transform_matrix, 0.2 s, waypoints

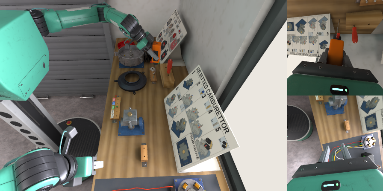R 517 -380 233, 24 35 -90, 96 4 27, 39. L 723 185 291, 69 -13 -72, 19 98 1, 42. Base. Camera 694 -529 764, -4 66 -75, 100 6 0
right matrix: -0.137 0.961 0.241 0.517 0.935 0.045 0.351 -0.380 0.326 0.274 -0.905 0.233; gripper: 0.039
left matrix: -0.702 0.189 0.686 0.723 0.140 0.982 -0.128 0.185 -0.698 0.006 -0.716 0.291; gripper: 0.042
base: 0.000 0.000 0.000

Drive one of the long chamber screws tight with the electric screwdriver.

right matrix: -0.137 0.961 0.242 0.517 0.935 0.045 0.351 -0.380 0.326 0.274 -0.905 0.233
left matrix: -0.688 0.274 0.672 0.697 0.201 0.962 -0.186 0.134 -0.697 0.007 -0.717 0.294; gripper: 0.032
